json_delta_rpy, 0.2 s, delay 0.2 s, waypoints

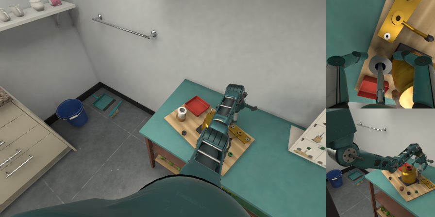R 669 -149 76, 0 0 -100, -81 59 0, 69, tips 0 -42 148, 36 21 149, -38 22 152. Base. Camera 101 27 738, 58 22 -78, 35 -93 0

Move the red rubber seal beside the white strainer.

{"arm": {"position": {"x": 0.0, "y": -0.1, "z": 1.8}, "rotation": {"roll": 0.2, "pitch": 0.2, "yaw": 0.0}, "grip": 0.45, "thumb": {"thumb_x": 0.0, "thumb_y": -0.1, "thumb_z": 0.4}, "index": {"index_x": 0.1, "index_y": -0.4, "index_z": 0.3}, "middle": {"middle_x": 2.5, "middle_y": -1.3, "middle_z": -2.5}}, "base": {"forward": 0.2, "left": 0.0, "turn_left": 0.1}}
